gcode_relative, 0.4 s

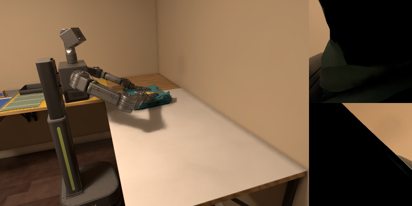R 573 -44 23, 37 31 -87, 68 55 48, 24, tips 42 88 62, 23 121 81, 4 129 86, -15 122 81, -33 103 71. L 570 143 23, 39 -29 -88, -70 52 -48, 24, tips 42 -88 62, 22 -121 81, 4 -129 85, -15 -122 82, -33 -103 72. Base. Camera 48 -1414 601, 35 86 -37, 92 -39 -5

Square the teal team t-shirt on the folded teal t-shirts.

T1 G91 G1 X-0.6 Y-0.5 Z29.2 A-0.4 B0.4 C-0.4 S24.2
T1 M100 (thumb) 3.2 0.5 0.9
T1 M100 (index) -0.6 0.2 -0.4
T1 M100 (middle) -0.1 0.6 -1.7
T2 G91 G1 X0.2 Y-0.1 Z29.9 A0.0 B0.0 C0.0 S24.3
T2 M100 (thumb) 2.1 1.1 -0.1
T2 M100 (little) 0.1 -1.0 -0.1
